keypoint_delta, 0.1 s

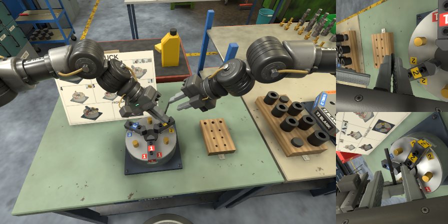R 29 421 370, -68 71 21, 68 71 -20, 30. L -14 452 328, 67 71 -21, -68 71 20, 5. Base. Camera 647, 0 78 62, 100 0 0

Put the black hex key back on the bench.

R499500500 L501502500503496498495504500 B500500500
